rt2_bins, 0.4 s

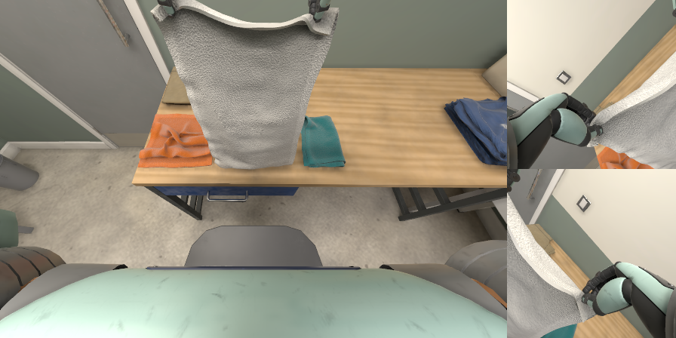R 427 -96 1263, 10 0 -100, 100 0 10, 0, tips 14 38 102, 19 50 105, 4 49 104. L 433 125 1267, 10 0 -100, -100 0 -10, 0, tips 15 -36 103, 19 -50 105, 6 -46 104. Base. Head 0 57. Camera 110 1 1379, 46 0 -89, 0 -100 0

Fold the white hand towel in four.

0 166 127 109 128 128 128 255 128 128 128 128 128 128 128 128 128 166 127 110 128 128 128 255 128 128 128 128 128 128 128 128 128 128 128 128 128 128
